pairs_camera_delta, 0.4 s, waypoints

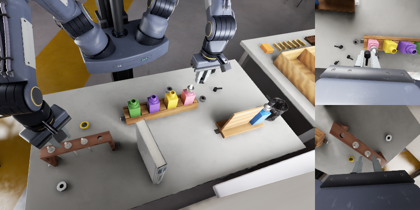R -307 110 540, -5 56 83, -51 70 -50, 28. L 178 -106 694, -5 56 83, -96 19 -19, 18. Base. Camera 693, 5 -56 -83

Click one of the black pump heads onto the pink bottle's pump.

R: position x=+0 y=+0 z=+0 rotation rx=+0.0 ry=+0.1 rz=+0.1 | L: position x=-3 y=-1 z=+1 grip=-12 | base forward=+0 left=+0 turn_left=+0.0
